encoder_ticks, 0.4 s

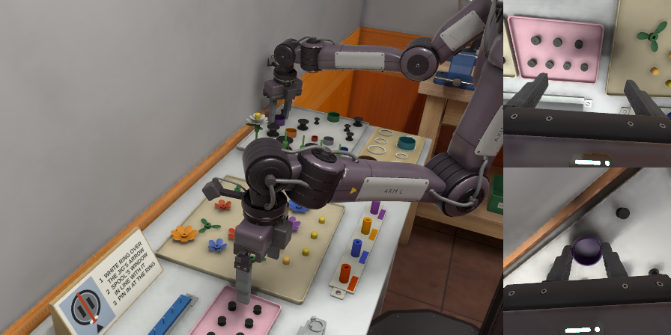R joints 36 2 -2 50 3 -81 30, 642 -243 30, 9 -5 -99, -53 -85 0, 42. L joints 7 1 45 101 -14 -107 -31, 380 482 91, 0 0 -100, 0 -100 0, 110. Torso joints 793. Base. Camera 149 1059 662, 35 -79 -51, -90 -43 5
2459,2066,2021,2617,2080,1126,2392,42,2127,2059,2559,3197,1886,830,1694,110,793,0,0,2048

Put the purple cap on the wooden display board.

2378,2072,2012,2797,2096,1028,2400,39,2127,2058,2560,3198,1886,830,1693,110,793,0,0,2048
